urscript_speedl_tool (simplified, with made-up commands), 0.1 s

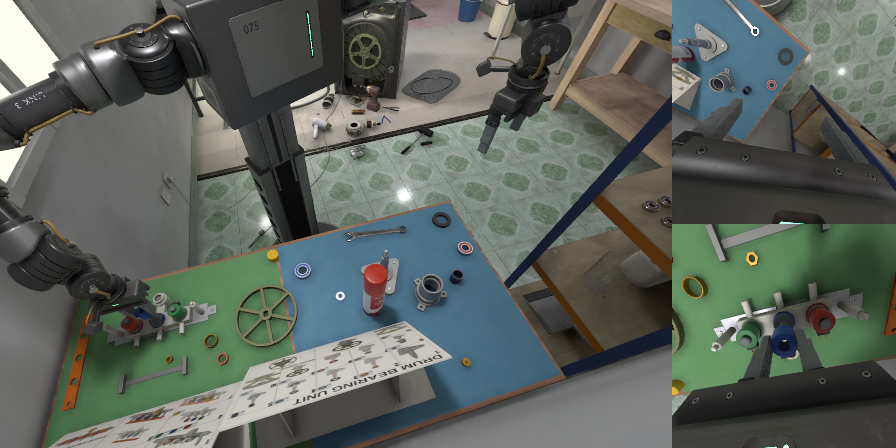R -557 750 283, 0 100 0, -97 0 -25, 33. L 348 468 572, 0 100 0, 79 0 61, 110. Base. Camera 852, -5 81 59, 100 6 0

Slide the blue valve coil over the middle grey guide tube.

right: speedl(in_tool([0.000, 0.001, 0.011, 0.00, 0.00, 0.00]), a=5)
right: rq_move(255)
left: speedl(in_tool([0.000, 0.000, 0.000, 0.00, 0.00, 0.00]), a=5)
left: rq_move(0)
set_base([0.000, 0.000, 0.00])
